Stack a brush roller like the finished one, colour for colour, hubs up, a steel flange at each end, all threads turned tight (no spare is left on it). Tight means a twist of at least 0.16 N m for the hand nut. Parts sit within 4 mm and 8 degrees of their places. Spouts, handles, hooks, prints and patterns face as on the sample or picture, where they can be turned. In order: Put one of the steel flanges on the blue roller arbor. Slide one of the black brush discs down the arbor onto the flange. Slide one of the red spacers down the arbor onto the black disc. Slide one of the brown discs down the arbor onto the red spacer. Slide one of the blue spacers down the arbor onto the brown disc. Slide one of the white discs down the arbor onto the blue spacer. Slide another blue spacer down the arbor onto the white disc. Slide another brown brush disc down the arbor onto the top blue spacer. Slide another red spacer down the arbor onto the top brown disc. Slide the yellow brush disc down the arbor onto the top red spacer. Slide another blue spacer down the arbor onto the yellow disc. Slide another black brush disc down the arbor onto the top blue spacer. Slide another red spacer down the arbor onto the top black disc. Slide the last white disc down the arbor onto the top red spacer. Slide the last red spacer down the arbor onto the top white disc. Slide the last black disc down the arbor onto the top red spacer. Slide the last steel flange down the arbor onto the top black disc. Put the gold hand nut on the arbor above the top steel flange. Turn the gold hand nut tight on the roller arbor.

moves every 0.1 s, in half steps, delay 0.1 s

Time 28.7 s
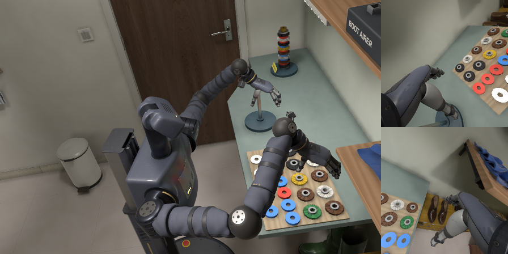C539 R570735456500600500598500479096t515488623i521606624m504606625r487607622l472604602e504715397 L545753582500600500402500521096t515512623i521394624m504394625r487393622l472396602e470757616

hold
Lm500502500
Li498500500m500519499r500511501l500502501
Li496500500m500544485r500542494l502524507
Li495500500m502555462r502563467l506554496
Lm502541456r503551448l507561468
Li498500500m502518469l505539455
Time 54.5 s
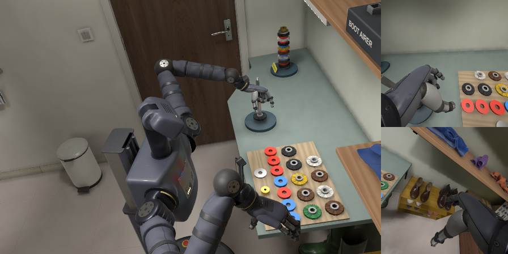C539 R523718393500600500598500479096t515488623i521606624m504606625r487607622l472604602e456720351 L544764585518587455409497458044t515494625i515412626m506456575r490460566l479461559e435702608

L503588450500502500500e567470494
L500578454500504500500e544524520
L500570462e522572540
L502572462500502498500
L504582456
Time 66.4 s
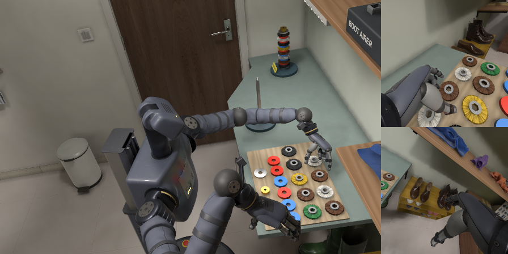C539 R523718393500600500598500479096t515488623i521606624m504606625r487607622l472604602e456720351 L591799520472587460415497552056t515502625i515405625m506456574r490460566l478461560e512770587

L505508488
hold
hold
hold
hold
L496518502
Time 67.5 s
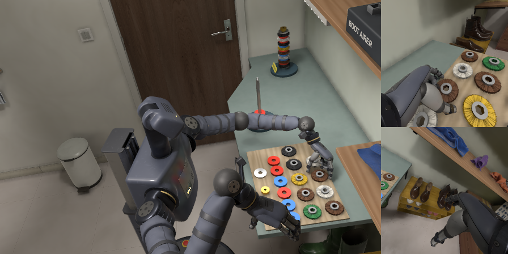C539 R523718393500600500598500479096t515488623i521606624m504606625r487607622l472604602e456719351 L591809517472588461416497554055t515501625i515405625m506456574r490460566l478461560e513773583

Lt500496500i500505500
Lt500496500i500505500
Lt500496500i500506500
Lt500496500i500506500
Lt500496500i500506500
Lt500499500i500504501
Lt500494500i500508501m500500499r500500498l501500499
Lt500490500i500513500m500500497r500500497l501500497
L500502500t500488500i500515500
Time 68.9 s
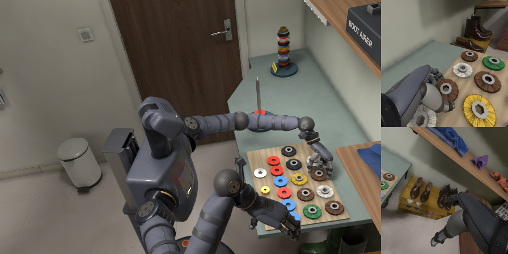C539 R523718393500600500598500479096t515488623i521606624m504606625r487607622l472604602e456720351 L591808518472588461416497554043t515493625i515413626m506456568r490460561l479460555e513774583

L487420527500492502500t501488500m500500497r500499497l500500498
L477420550500486500500
L465432571500480500500m500500497r500499498l500499498
L460440583500478500500
L460442585500476500500
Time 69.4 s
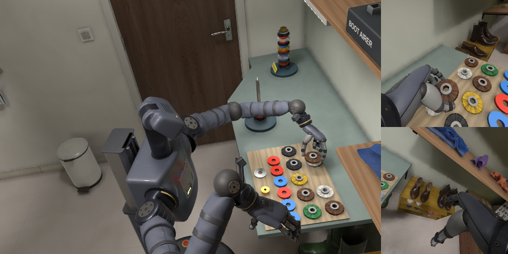C539 R523718393500600500598500479096t515488623i521606624m504606625r487607622l472604602e456720351 L586789530477588458410497543044t515493625i515413626m506456564r490459557l478460552e507766594

L460444583500476500500m500499499r500499499l500499499
L460442583500478502500
L460442583498478502500
L460442583498478500500t500487499r499498499
L460444583500478500500
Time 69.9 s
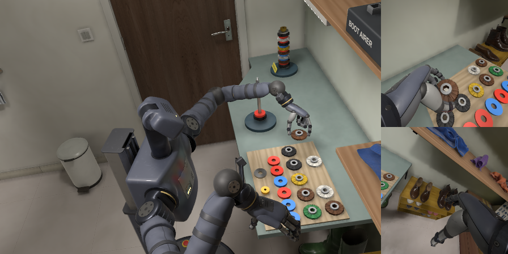C539 R523718393500600500598500479096t515488623i521606624m504606625r487607622l472604602e456720351 L575773552487587453403497522044t515493625i515413626m506455563r490458556l478458551e489752611

L460442583500476500500
L460442583500476500500e416404520
L460442583500478502500
L460442583500478502500
L460444583500476500500
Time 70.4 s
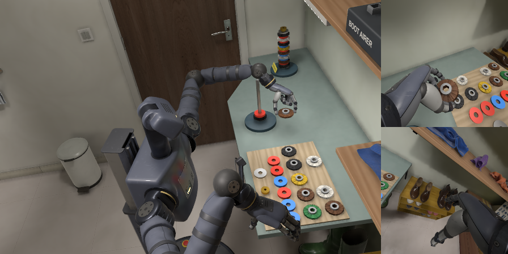C539 R523718393500600500598500479096t515488623i521606624m504606625r487607622l472604602e456720351 L565758574497587451400497501044t515493624i515413626m506455563r489457556l478458551e467728618

L460444583500476500500
L460442583500476500500
L460444583500478500500
L460448585502478502500
L460454587502476502500
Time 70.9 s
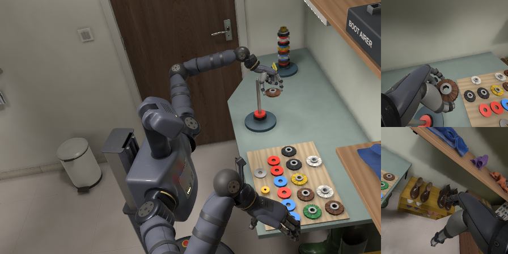C539 R523718393500600500598500479096t515488623i521606624m504606625r487607622l472604602e456720351 L555743597508587452402497479044t515493624i515413626m506455563r489457556l478458551e449715616

L457462590500476500500
L455474592500476500500
L457484590500476500500
L465496573500482500500e473492491
L475502552502488500500
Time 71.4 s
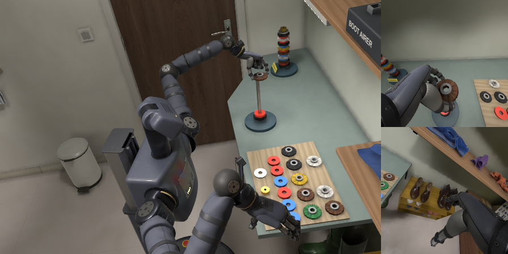C539 R523718393500600500598500479096t515488623i521606624m504606625r487607622l472604602e456720351 L544735621519587455410497458044t515493624i515413626m506455563r489457556l478458551e438712613

L488502525502492502500
L497500508
L500500500500500500500
hold
hold
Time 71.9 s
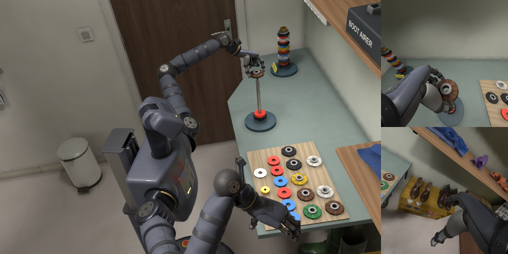C539 R523718393500600500598500479096t515488623i521606624m504606625r487607622l472604602e456720351 L541736626520587456411497454044t515493624i515413626m506455563r489457556l478458551e436711613

L502518498500502500500
L504534498
L502536500500502500500
L500532500
L500534498
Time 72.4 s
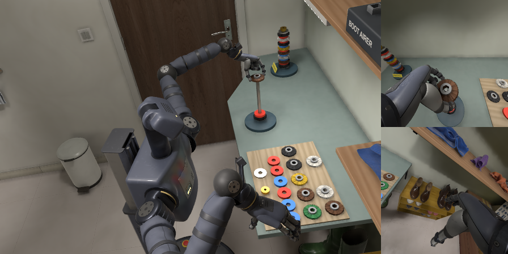C539 R523718393500600500598500479096t515488623i521606624m504606625r487607622l472604602e456720351 L542742626520587456411497455044t515493624i515413626m506455563r489457556l478458551e435713613

L500540500
L500564500
L500588500
L500602500
L498606500
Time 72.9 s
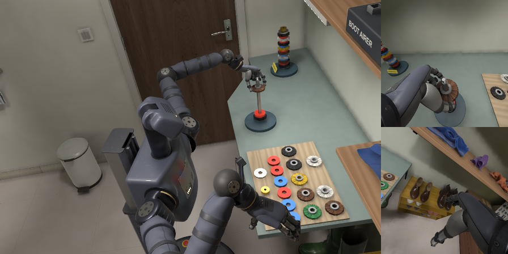C539 R523718393500600500598500479096t515488623i521606624m504606625r487607622l472604602e456720351 L542759626520587455411497455044t515493624i514413626m506455563r489457556l478458551e434717614

L498608500
L500608500
L500600500
L500586500
L498560500
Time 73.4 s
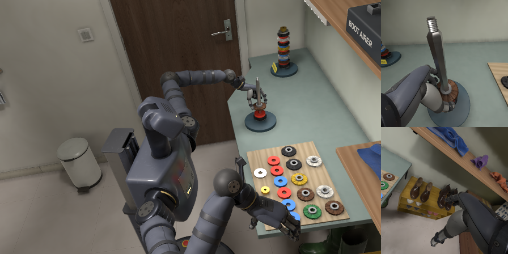C539 R523718393500600500598500479096t515488623i521606624m504606625r487607622l472604602e456720351 L542787626519587455411497455044t515493624i514413626m506455563r489457556l478458551e436724616

L498536500
L500516500
hold
hold
hold
Lt500494500i501506500
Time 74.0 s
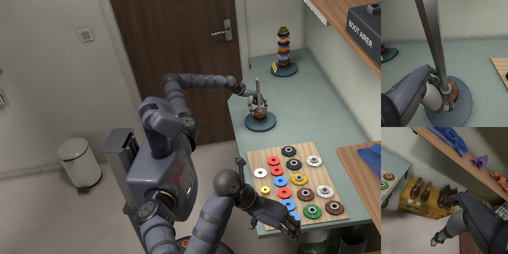C539 R523718393500600500598500479096t515488623i521606624m504606625r487607622l472604602e456720351 L542794626520587456411497455044t515493624i515413626m506455563r489457556l478458551e438727617

L500498500t499500500i499500500
Lt500501500i500498500
L502498500t500503500i500497500
Lt500504500i500497500
Lt500506500i500495500m500501503r500501502l500501501
Lm500500506r501504503l501503503
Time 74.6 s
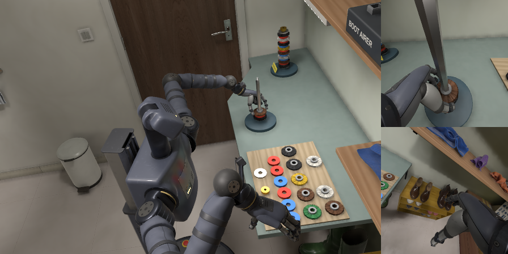C539 R523718393500600500598500479096t515488623i521606624m504606625r487607622l472604602e456720351 L542794626520587456411497455049t514496624i514409626m506455563r489457556l478458551e438727617

L500496500m500500506r500501505l500501504
L500476500m500500506r500501503l501501503
L498450500t501501500m500501505r500499505l501500506e492480495
L498422500m500501504r500501505e485468491
L498402500r500501505
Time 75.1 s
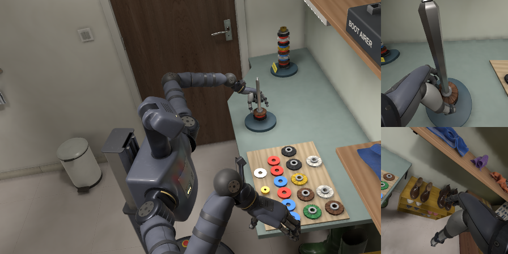C539 R523718393500600500598500479096t515488623i521606624m504606625r487607622l472604602e456719351 L542789626520587456411497455055t515501624i514405626m506456572r490459561l478461556e437725617

L498392502i501500500r500500502
L500390502r500500501
L500390502
L500390500
L500390500500502500500
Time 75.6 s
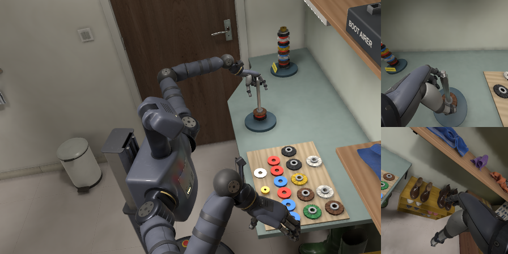C539 R523718393500600500598500479096t515488623i521606624m504606625r487607622l472604602e456720351 L542761626520588456411497455055t515501624i515405626m506457574r490460566l479461559e434718614

L500392498500504500500t500496500i500503500
L503412472500514500500t500495500i500504500e516480498
L506438440500524500500t500495500i500504500e516488500
L508478414498528500500t500499500i499500500
L509512402498528500500t500495500i500505500r500500499
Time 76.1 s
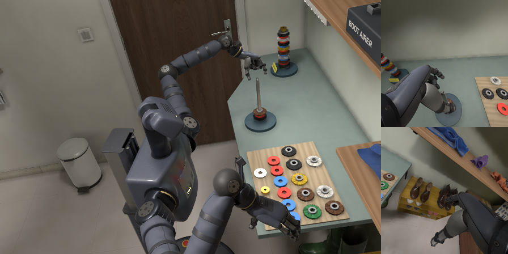C539 R523718393500600500598500479096t515488623i521606624m504606625r487607622l472604602e456720351 L542736620515588455407497463049t516497624i515409626m506457574r490460566l479461559e437713614

L510536398498526500500t500498500i500502500r500500501
L507548402500524500500t499496500i500503500r500499500
L507556406500524500500t500501500i500499500r500500501
L509560408498524500500t500501500
L509564410498524500500
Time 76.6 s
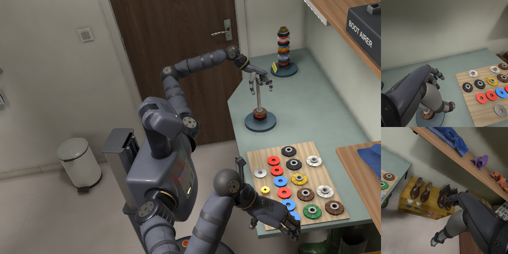C539 R523718393500600500598500479096t515488623i521606624m504606625r487607622l472604602e456720351 L544745594504588452401497487044t515493624i515412626m506457574r490459566l479461559e439716615

L508564412500524500500
L506562412500524500500
L507562410500524500500
L507562410500524498500
L509564410500524500500
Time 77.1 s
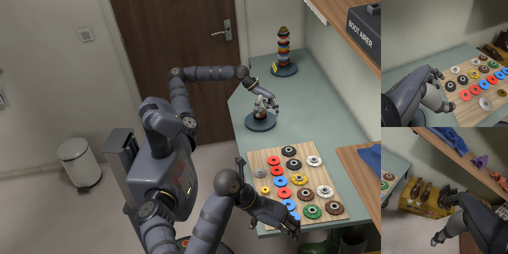C539 R523718393500600500598500479096t515488623i521606624m504606625r487607622l472604602e456720351 L545762570493588452400497509045t515495624i515411626m506457574r490460566l479461559e448721617

L509564410500524500500
L509562410498524500500
L507562410498522500500
L507562410500522500500
L507562410500524498500
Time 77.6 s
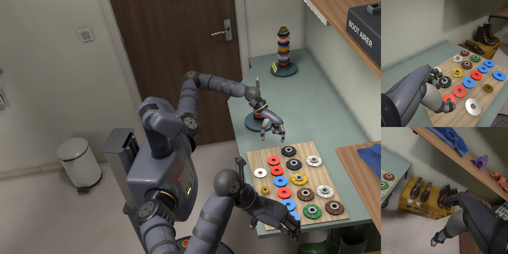C539 R523718393500600500598500479096t515488623i521606624m504606625r487607622l472604602e456720351 L547779546482587455405497531045t515495624i515411626m506457574r490460566l479461559e465730618

L507562410500524498500
L509562410500524500500
L508560412500522500500
L505550428500518500500
L503536448500512500500
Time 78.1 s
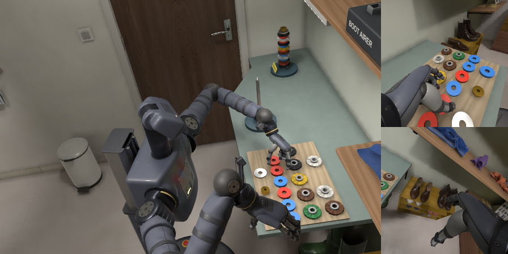C539 R523718393500600500598500479096t515488623i521606624m504606625r487607622l472604602e456720351 L548796522472587460414497552045t515495624i515411626m506457574r490460566l479461559e486750612

L501518472500508498500
hold
hold
hold
L500518502
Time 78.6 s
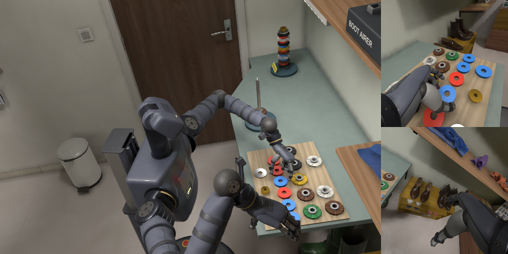C539 R523718393500600500598500479096t515488623i521606624m504606625r487607622l472604602e456720351 L549801514470587462418497557045t515495624i515411626m506457574r490460566l479461559e492755609

L500538502
L500542500
L500532500t500496500i500503500
L500520500i500504500
Lt500496500i500504500
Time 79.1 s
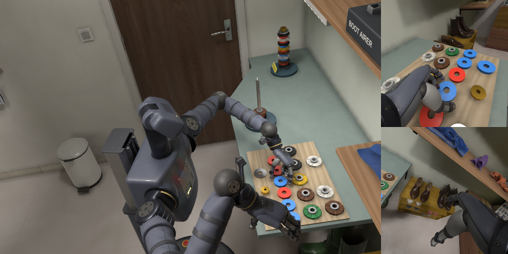C539 R523718393500600500598500479096t515488623i521606624m504606625r487607622l472604602e456720351 L549808515470587462418497557045t515494624i515412626m506457574r490460566l479461559e492758608

Lt500496500i500504500
Lt500496500i500504500
Li500504500
Lt500497500i500505500
Lt500497500
Lt500499500i500501500
Lt500495500i500505500m500500499r500500498l500500499
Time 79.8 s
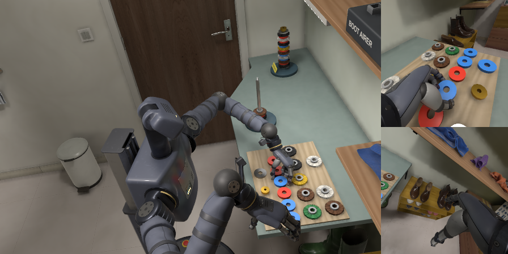C539 R523718393500600500598500479096t515488623i521606624m504606625r487607622l472604602e456720351 L549809515471588462418498557035t515488625i515418626m506457574r490460566l479461559e492758608

Lt501490499i501510499m500500497r500500497l500500497
Lt501488499i501512499
Lt500487498i501513498m500500497r500500497
L500498500m500500497r500500497l501499498
L500482500m500500497l501499498
L500462502500498500500t501487499m500500497r500500497l501499498
L499436514500496500500m500500497l500500498
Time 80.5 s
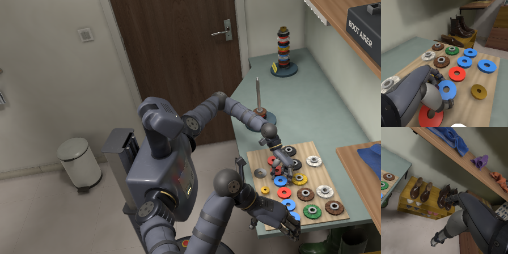C539 R523718393500600500598500479096t515488623i521606624m504606625r487607622l472604602e456720351 L549808515470587462418497557033t515486624i515420625m506457569r490460561l479460555e492758608

L497418532500492502500m500500497r500499497l500500498
L494418560500486502500
L492428580500480500500m500499498r500499498l500499498
L491436592500478500500
L491438592500478500500m500499498r499499498
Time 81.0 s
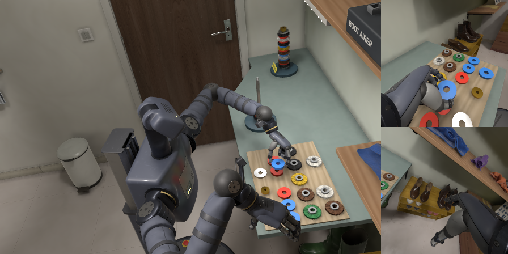C539 R523718393500600500598500479096t515488623i521606624m504606625r487607622l472604602e456720351 L548789526475588459412497548033t515486624i515420625m506456565r490459558l479459552e482745614

L493438592500476500500
L493438592500476500500
L493438594500478500500r500498499e425450503
L493438594500478502500
L493438592500476502500
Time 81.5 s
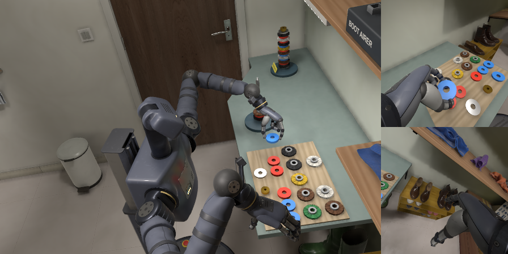C539 R523718393500600500598500479096t515488623i521606624m504606625r487607622l472604602e456720351 L547772551484588454404497528033t515486624i515420625m506455563r490458556l478459551e461726618

L493438592500476500500
L491438592500478500500
L491438592500478500500
L493440592500478500500
L493440592500476500500
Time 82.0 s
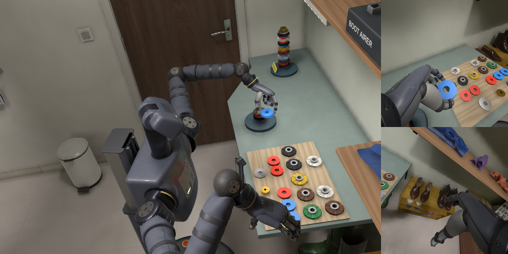C539 R523718393500600500598500479096t515488623i521606624m504606625r487607622l472604602e456720351 L545755576495587452400497506033t515486624i515420625m506455563r490457556l478458551e445719617

L493438592500476502500
L491440592502478502500
L491448596502476500500
L492458600500476500500
L492470604500476500500
